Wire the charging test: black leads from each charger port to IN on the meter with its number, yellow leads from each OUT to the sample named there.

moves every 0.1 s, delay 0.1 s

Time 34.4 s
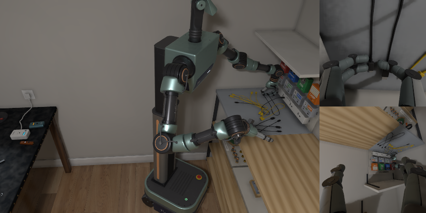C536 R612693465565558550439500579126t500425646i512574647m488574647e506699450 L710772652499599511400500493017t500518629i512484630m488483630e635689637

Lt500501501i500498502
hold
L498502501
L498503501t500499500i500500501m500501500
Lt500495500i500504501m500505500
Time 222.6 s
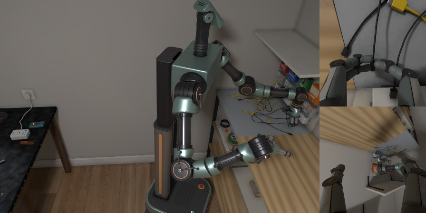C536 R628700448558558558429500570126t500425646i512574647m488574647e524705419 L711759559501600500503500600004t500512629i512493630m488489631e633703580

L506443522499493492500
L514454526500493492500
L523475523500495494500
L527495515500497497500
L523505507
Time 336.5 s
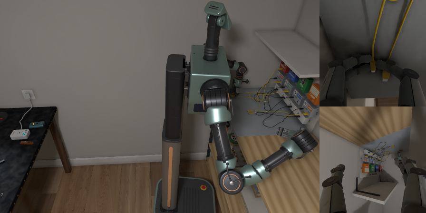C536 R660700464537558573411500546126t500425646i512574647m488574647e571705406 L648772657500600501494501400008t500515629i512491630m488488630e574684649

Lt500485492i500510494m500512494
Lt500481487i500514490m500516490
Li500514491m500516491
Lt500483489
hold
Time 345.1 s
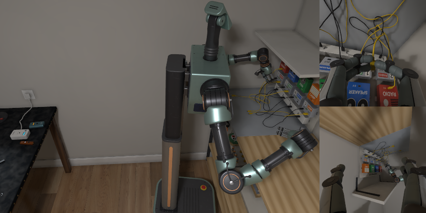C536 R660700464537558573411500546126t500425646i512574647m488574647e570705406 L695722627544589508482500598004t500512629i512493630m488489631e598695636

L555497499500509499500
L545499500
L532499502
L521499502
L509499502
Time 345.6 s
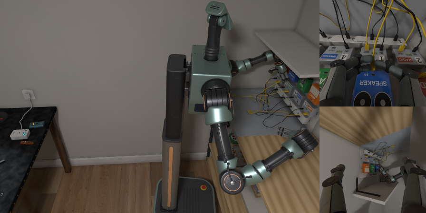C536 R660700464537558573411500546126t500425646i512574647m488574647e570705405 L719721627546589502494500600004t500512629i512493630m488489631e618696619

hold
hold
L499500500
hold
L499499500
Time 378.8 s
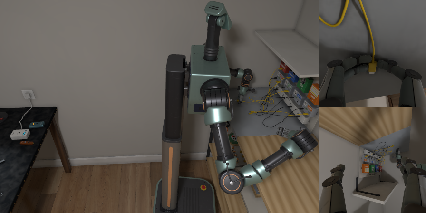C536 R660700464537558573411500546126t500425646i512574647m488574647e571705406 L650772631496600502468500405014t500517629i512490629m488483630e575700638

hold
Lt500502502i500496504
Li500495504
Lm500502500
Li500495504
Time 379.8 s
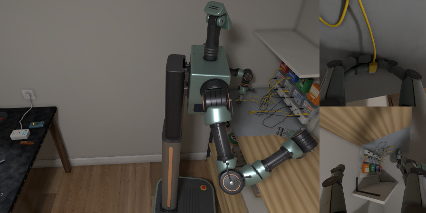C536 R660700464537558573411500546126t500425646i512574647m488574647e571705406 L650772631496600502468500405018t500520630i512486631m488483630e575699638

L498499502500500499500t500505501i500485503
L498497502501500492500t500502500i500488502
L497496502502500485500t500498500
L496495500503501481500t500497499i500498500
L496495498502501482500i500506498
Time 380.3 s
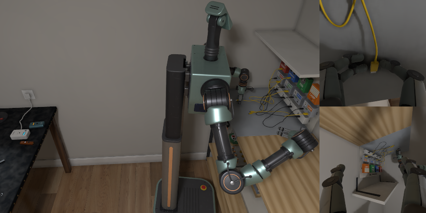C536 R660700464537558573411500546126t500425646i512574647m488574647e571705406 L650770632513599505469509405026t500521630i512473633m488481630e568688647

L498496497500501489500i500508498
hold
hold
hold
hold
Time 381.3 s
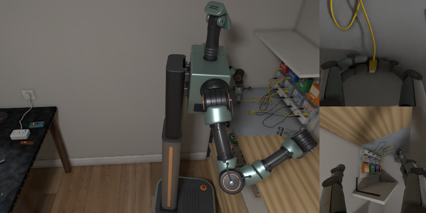C536 R660700464537558573411500546126t500425646i512574647m488574647e571705406 L650770631524597507468515406021t500520629i512481631m488481630e566682650

L498498498508502497500
hold
L499499500
hold
Lt500497500i500506499m500505500
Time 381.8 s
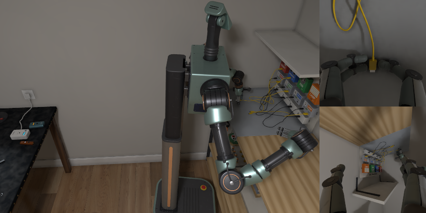C536 R660700464537558573411500546126t500425646i512574647m488574647e571705406 L650769631526596514467522408021t500520629i512481631m488481630e564685648

hold
Lt500497500
Lt500497500i500505500m500505500
Lt500497500i500504500m500505500
Lt500501500i500504500m500499500
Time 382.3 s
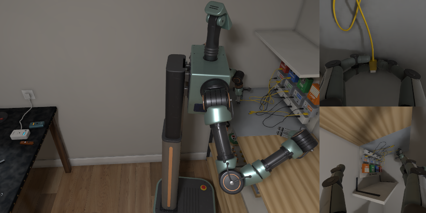C536 R660700464537558573411500546126t500425646i512574647m488574647e571705406 L650769631526596514467522408011t500516630i512489630m488487631e564685648

Li500505501m500499500
hold
Li500505500
Lt500497499i500501499m500502499
Lt500496499
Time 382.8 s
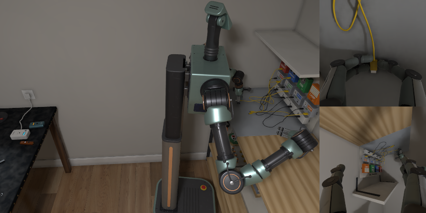C536 R660700464537558573411500546126t500425646i512574647m488574647e571705406 L650769631526596514467522408010t500517629i512494631m488487631e564685648

Lt500496499i500500499m500503499
Li500501499
hold
hold
Li500502499
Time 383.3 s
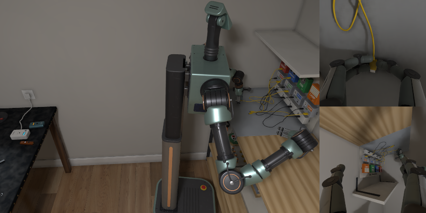C536 R660700464537558573411500546126t500425646i512574647m488574647e571705406 L650769631526596514467522408008t500515629i512493631m488488631e564685648

hold
L499500500498499505500
L500500501496499510500
L501501501495498514500
L500502501494498515500
L500503500494499514500
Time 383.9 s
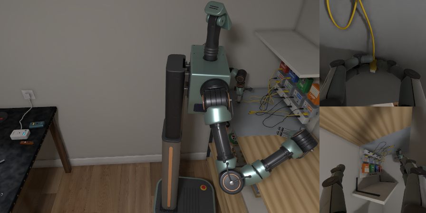C536 R660700464537558573411500546126t500425646i512574647m488574647e571705406 L650770631512599509467512407008t500515629i512493631m488488631e569692644

L499503500494500513500
L499503499496500509500
L499504499499500505500
L499506500
L498507500
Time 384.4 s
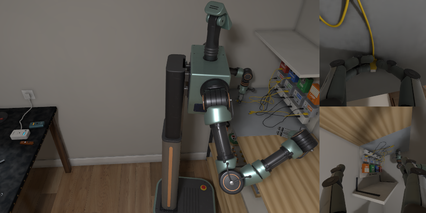C536 R660700464537558573411500546126t500425646i512574647m488574647e571705406 L650771631495600502466500406007t500515629i512494629m488488630e575699639

hold
hold
Lt500497500i500500503m500502500
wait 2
L500500501
hold
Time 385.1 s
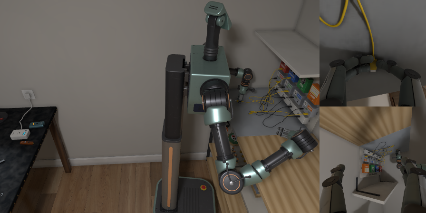C536 R660700464537558573411500546126t500425646i512574647m488574647e571705406 L650771631495600502466500406007t500515629i512493628m488488630e575699639

Lm500503499
hold
L499499500500500500500
hold
hold
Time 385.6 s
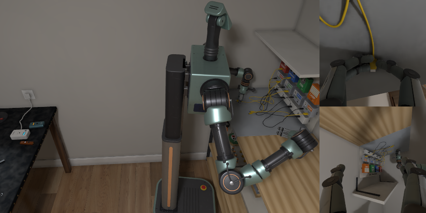C536 R660700464537558573411500546126t500425646i512574647m488574647e571705406 L650770631495600501466499406007t500515630i512494630m488488631e575698639

hold
hold
L499499500500500500500
hold
hold
hold
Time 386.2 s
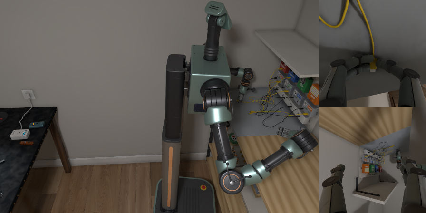C536 R660700464537558573411500546126t500425646i512574647m488574647e571705406 L650770631495600501466499406007t500515630i512494631m488488631e575698639

L499501500t500499499m500502499
L498505500t500499500m500501500
L498508499501499499500t500501500i500499500m500499500
L498508499t500503500i500497501m500497500
Li500496501m500497500
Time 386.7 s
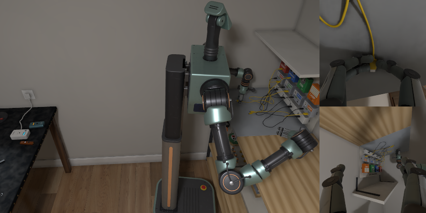C536 R659700464537558573411500546126t500425646i512574647m488574647e571705406 L650771631496600503466501406009t500516629i512493628m488487630e575699638

hold
Lt500498500i500501504m500500501
Li500497502m500501500
Lt500496500i500499501
Li500499500m500502499
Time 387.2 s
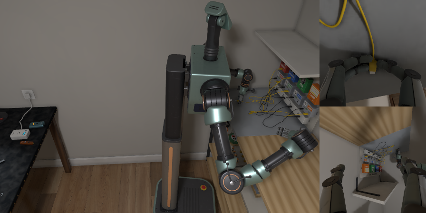C536 R660700464537558573411500546126t500425646i512574647m488574647e571705406 L650772631496600502466501406010t500515629i512491630m488485631e574700638

L499502501
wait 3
L499503501
L499504501
hold
hold
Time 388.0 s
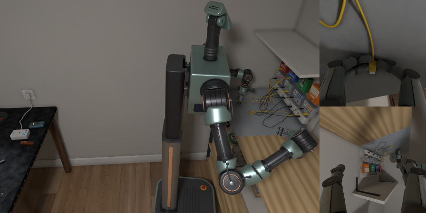C536 R660700464537558573411500546126t500425646i512574647m488574647e571705406 L650772631496600502466501406010t500515628i512490629m488485630e575700638

Lt500494498i500504499m500505498
Lt500487493i500509496m500511495
Lt500481488i500514492m500516491
hold
Lm500516491
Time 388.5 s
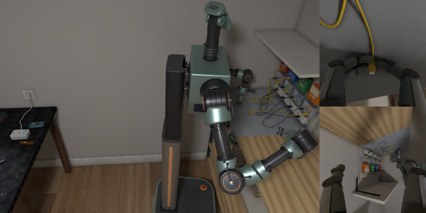C536 R660700464537558573411500546126t500425646i512574647m488574647e571705406 L650772631496600502466501406007t500513628i512491629m488486630e575700638

Li500514492
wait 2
L499491500500501501500
L501479498501504502500
L507466493503514502500
L513460488504525503500t500481487m500517491
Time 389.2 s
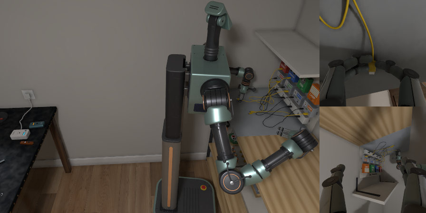C536 R660700464537558573411500546126t500425646i512574647m488574647e571705406 L651765630494600504458501409007t500513628i512492629m488486630e577698639

L517463484506533502500
L519468482506538501500
L519474481506541499500
L519478482506542499500
L518481482505542498500
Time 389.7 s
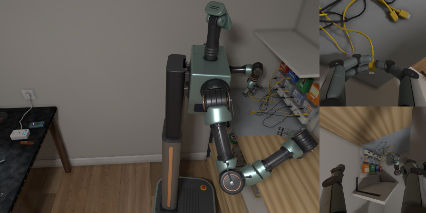C536 R660700464537558573411500546126t500425646i512574647m488574647e571705406 L662748620502598518408509462007t500513629i512491629m488485630e585706630

L519482482504542498500
L519484482503542498500
L520485481502542499500
L521485481501541499500
L522485481501541499500
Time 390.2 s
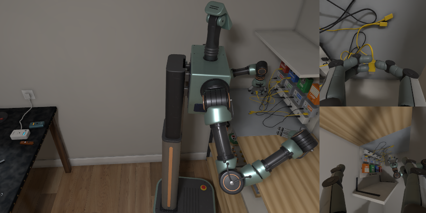C536 R660700464537558573411500546126t500425646i512574647m488574647e570705406 L672741612516598515404511527007t500513629i512491629m488485630e590710623

L524486479501542499500
L525488479501542499500
L528491476500542500500
L531493474501541501500
L537494471502541502500
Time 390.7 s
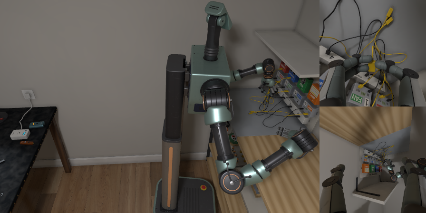C536 R660700464537558573411500546126t500425646i512574647m488574647e570705406 L687736600522597501448511585007t500513629i512491629m488485630e603712612

L543495470504540502500
L550501474506531503500
L552508481508520503500
L548513489506511503500
L540517496504505502500
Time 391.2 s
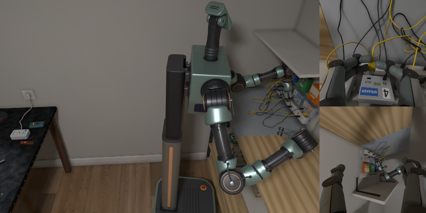C536 R660700464537558573411500546126t500425646i512574647m488574647e570705405 L712738588516599500493502600007t500513629i512491629m488485630e626703590

L528517502502501502500
L518514504
L509507504500499500500
hold
hold
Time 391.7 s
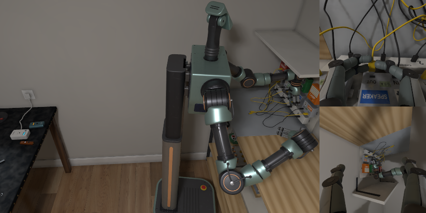C536 R660700464537558573411500546126t500425646i512574647m488574647e570705405 L722744589513599501494500600007t500513629i512491629m488485630e634694586

hold
hold
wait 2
L500499502
L502499503
L504499503
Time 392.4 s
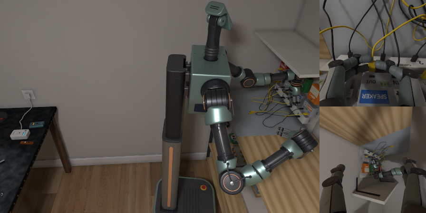C536 R660700464537558573411500546126t500425646i512574647m488574647e570705405 L722744589513599501494500600007t500513629i512491629m488485630e635693587

L504499501
L504499500
L505498500
L505498501
L505498501
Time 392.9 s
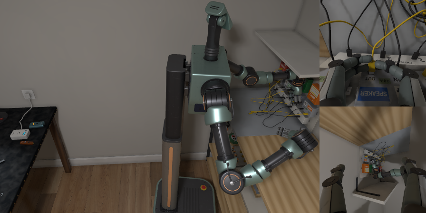C536 R660700464537558573411500546126t500425646i512574647m488574647e570705405 L725744589513599501494500600007t500513629i512491629m488485630e637690586

hold
L504498501
hold
hold
L505497501
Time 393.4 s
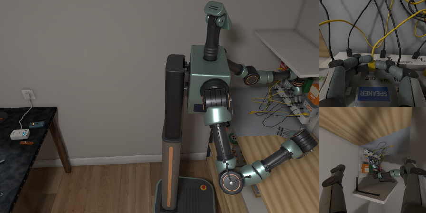C536 R660700464537558573411500546126t500425646i512574647m488574647e570705406 L725744589513599501494500600007t500512629i512491630m488485630e638688586

L506496501
L507495501
L507495501
hold
hold
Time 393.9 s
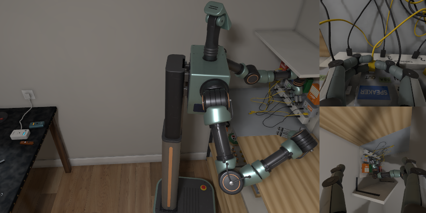C536 R659700464537558573411500546126t500425646i512574647m488574647e571705406 L725744589512599501494500600007t500512629i512491630m488485631e639687586

L507495501
L508494501
L509494501
L509494501
Lt500481486i500516491m500518489
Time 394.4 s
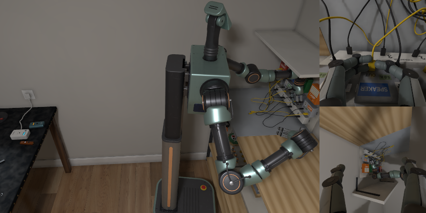C536 R660700464537558573411500546126t500425646i512574647m488574647e571705406 L726744589512599501494500600007t500512629i512491629m488485631e640685585

hold
hold
L507496501
L508496501
hold
hold
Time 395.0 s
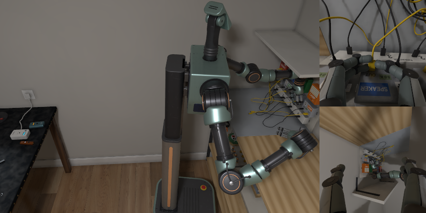C536 R659700464537557573411500546126t500425646i512574647m488574647e571705406 L726744589512599501494500600007t500512629i512491629m488485631e641684585

L505496501
L503496501i500515491
L502497501t500487490i500510494m500513492
Lt500498498i500499499m500503497
Lt500506500i500491501m500496499
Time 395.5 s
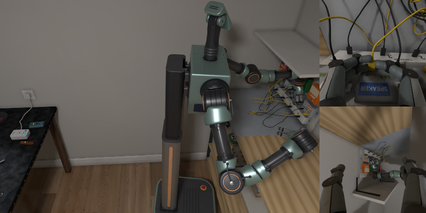C536 R660700464537558573411500546126t500425646i512574647m488574647e571705406 L726744589513599501494500600007t500513629i512491629m488485631e639686585

Lt500508501i500489502m500495500
Lt500508501i500489502m500496500
L501498500t500504500i500490502
Lt500501500i500492502
L498498499t500497500i500498501
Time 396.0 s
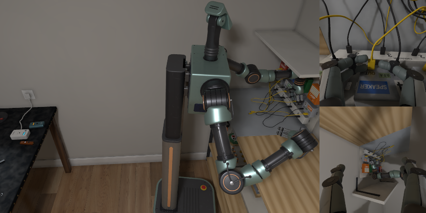C536 R660700464537558573411500546126t500425646i512574647m488574647e570705406 L727743590513599501494500600024t500521629i512479631m488481630e640686586

L490492498t500494499i500504499m500502499
L480486497499499500500t500490496i500509497m500506498
L470484498498498499500t500486493i500513494m500511495
L464483499496497498500t500488493i500512495m500510495
L459487500495491499500t500507504i500498503m500497503
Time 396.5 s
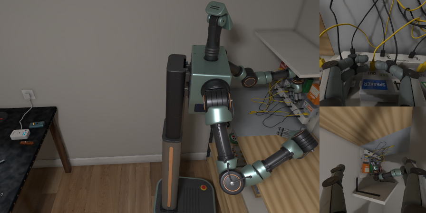C536 R660700464537558573411500546126t500425646i512574647m488574647e570705405 L719738588515599499492502600003t500508624i512488627m488488627e630698589

L456495502494479500500i500494504m500493504
L456502503493468501500i500493504
L461505503493462502500
L468506504495460502500
L472507505496460502500
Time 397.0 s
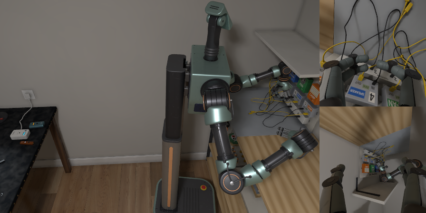C536 R660700464537558573411500546126t500425646i512574647m488574647e570705405 L698737589516599497448512585017t500517630i512484631m488483630e614711597

L474509506496459503500
L477510507496460503500
L478511506496459502500
L480511506496459501500
L481512506496460501500
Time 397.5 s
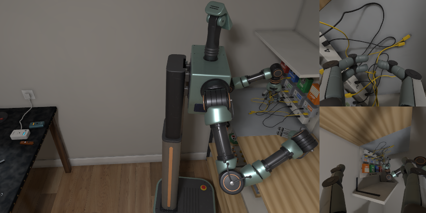C536 R660700464537558573411500546126t500425646i512574647m488574647e570705406 L686742592513599501405512527017t500518630i512483631m488483630e605715601

L482512506496460500500
L482511505497460500500
L483510505497460500500
L484509505497460500500
L485510505497459500500
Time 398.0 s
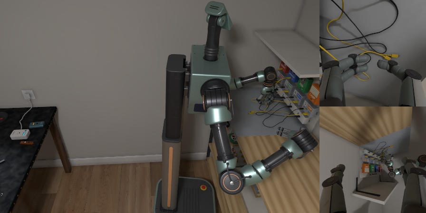C536 R660700464537558573411500546126t500425646i512574647m488574647e570705406 L677749595511599504413511451017t500518630i512483631m488483630e596718604

L485510505496459501500
L486510504496460501500
L486510504496459501500
L487510504496459501500
L488511504495461502500
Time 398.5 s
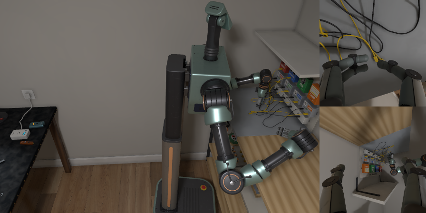C536 R660700464537558573411500546126t500425646i512574647m488574647e570705406 L670754597506600504461506408017t500518630i512483631m488483630e591718608

L490511503495466503500
L493511503497474503500
L495513502498484504500
L497513500499492504500
L498507500
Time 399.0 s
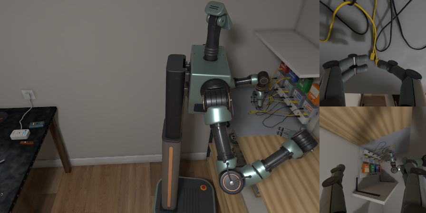C536 R660700464537558573411500546126t500425646i512574647m488574647e570705406 L666761598499600500507500400017t500518630i512483631m488483630e590718609

hold
hold
hold
hold
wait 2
L500506500500505499500
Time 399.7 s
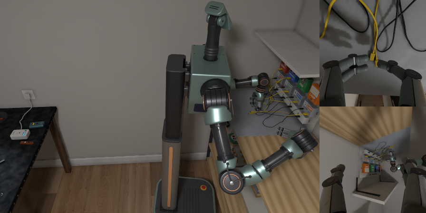C536 R660700464537558573411500546126t500425646i512574647m488574647e570705406 L666762598498600500508500400017t500518630i512483631m488483630e590718609

L500513500500510498500
L500517500500512498500
L500515500500510499500
L499512500
L499508501
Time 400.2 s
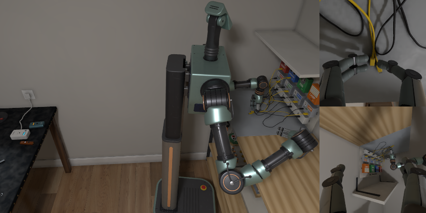C536 R660700464537558573411500546126t500425646i512574647m488574647e570705406 L667769598500600500493500400017t500518630i512483631m488483630e588719607

L499504503
L500501505
L500499507
L500499509
L500500509
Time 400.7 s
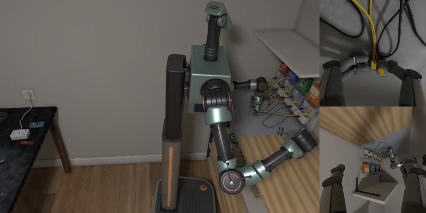C536 R660700464537558573411500546126t500425646i512574647m488574647e570705406 L667770600500600500493500400017t500518630i512483631m488483630e588719608

L499500508
L499500508
L500500506
L500500503
L499500500
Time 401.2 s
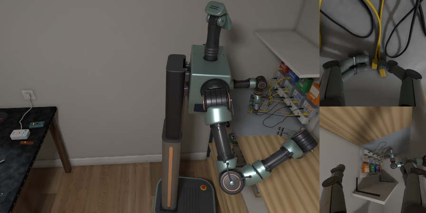C536 R660700464537558573411500546126t500425646i512574647m488574647e570705406 L667771604500600500493500400017t500518630i512483631m488483630e588718611

hold
hold
hold
hold
hold
L499500499t500509500i500492500m500492500
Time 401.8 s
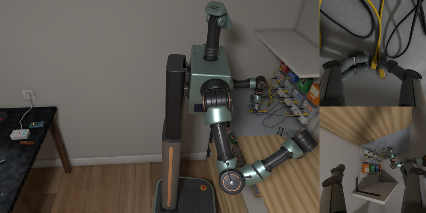C536 R660700464537558573411500546126t500425646i512574647m488574647e570705406 L667771603500600500493500400017t500518629i512483631m488483630e588718611

Lt500516500i500488500m500488501
L499500498t500517500
L499500497t500513500m500494500
L499500496t500508500
L499500496t500505501
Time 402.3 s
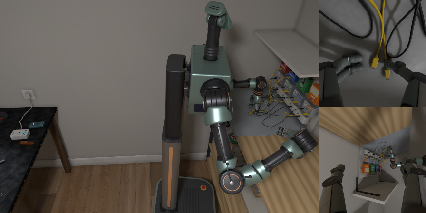C536 R660700464537558573411500546126t500425646i512574647m488574647e570705406 L667771603500600500493500400045t500534628i512472631m488472631e588718610

L499499497t500502502
L499499497t500499502
L499500497t500498502
L499500498t500497502
L499500499t500497502
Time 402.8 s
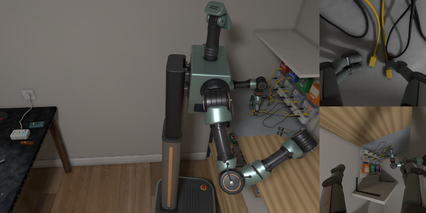C536 R660700464537558573411500546126t500425646i512574647m488574647e570705406 L667771601500600500493500400045t500534629i512472631m488471631e588719609

L499500500t500497501
L499497501
L499495502t500498501
L499495502t500498500
L499497501t500499499
